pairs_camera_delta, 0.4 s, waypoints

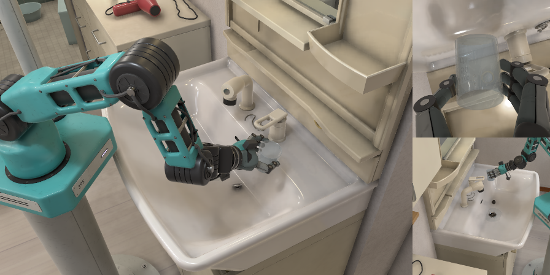R 163 44 1036, 75 -4 65, -48 -71 51, 52, tips 0 -36 122, 19 28 123, 0 30 123, -19 29 123. Camera 1590, -6 -74 -67

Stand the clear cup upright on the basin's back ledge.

position x=+80 y=-4 z=+8 rotation rx=-6.8 ry=+15.4 rz=+2.2 grip=-15 thumb thumb_x=+0 thumb_y=+14 thumb_z=-2 index index_x=+0 index_y=-8 index_z=-1 middle middle_x=+0 middle_y=-9 middle_z=-1 ring ring_x=+0 ring_y=-8 ring_z=-1
